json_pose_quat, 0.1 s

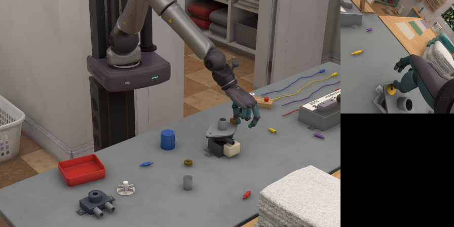R 625 205 103, 1 1 -100, 86 51 1, 29, tips 8 29 122, 24 72 126, 7 73 125, -10 40 66, -22 39 60. Base. Camera 2046 -819 1014, -79 41 -45, 46 89 0
{"arm": {"position": [0.625, 0.205, 0.103], "rotation": [0.001, 0.496, 0.868, 0.005], "gripper": 0.029, "thumb": [0.008, 0.029, 0.122], "index": [0.024, 0.072, 0.126], "middle": [0.007, 0.073, 0.125], "ring": [-0.010, 0.040, 0.066], "little": [-0.022, 0.039, 0.060]}, "base": [0.000, 0.000, 0.000]}

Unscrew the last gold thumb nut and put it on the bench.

{"arm": {"position": [0.601, 0.210, 0.102], "rotation": [-0.001, 0.498, 0.867, 0.004], "gripper": 0.033, "thumb": [0.020, 0.024, 0.124], "index": [0.024, 0.073, 0.126], "little": [-0.021, 0.039, 0.060]}, "base": [0.000, 0.000, 0.001]}
